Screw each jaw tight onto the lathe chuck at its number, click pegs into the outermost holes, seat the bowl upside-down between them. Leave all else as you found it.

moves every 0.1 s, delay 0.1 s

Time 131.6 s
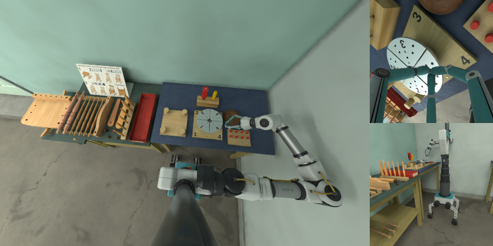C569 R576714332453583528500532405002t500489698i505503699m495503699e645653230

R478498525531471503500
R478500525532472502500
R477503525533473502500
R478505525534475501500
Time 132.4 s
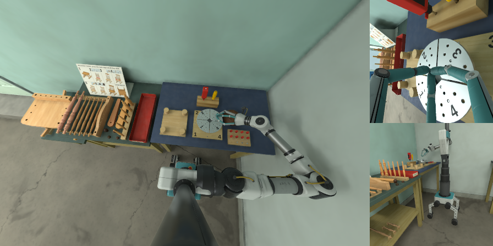C569 R561714348428556542540582459001t500489698i504502699m495503699e646657236

R493524507512494499500
R496521503
R497513500
hold
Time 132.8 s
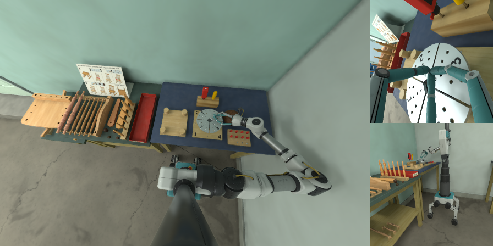C569 R559721351426550544543586474001t500489698i504502699m495503699e646660239

R498501499501501500500
hold
hold
hold
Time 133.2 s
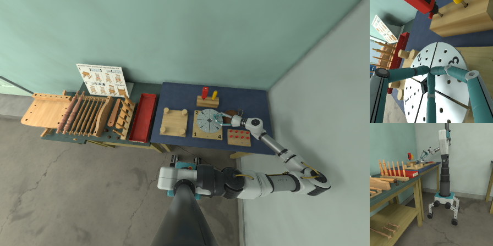C569 R559723351426550545543587474001t500489698i504502699m495503699e646660239

hold
R498498499498499497500t500505499m504496498
R498499499496499494500
R498499499495499492500
R498500499495500491500
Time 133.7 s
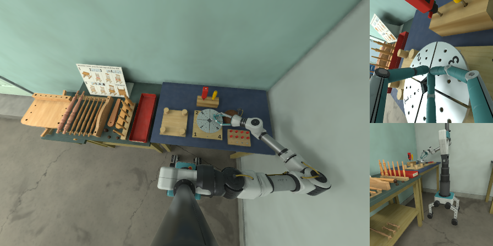C569 R559723351427552544544585473001t500488699i504502699m495502699e646660240

R499501499496500493500
R499501499
R499502499i496495498
R499502499
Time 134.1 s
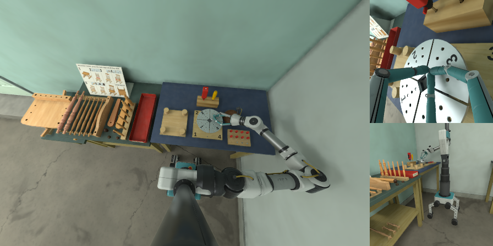C569 R559724351431559541551580469001t500488699i504502699m495502699e646660242

R499502499
hold
R498501500
hold
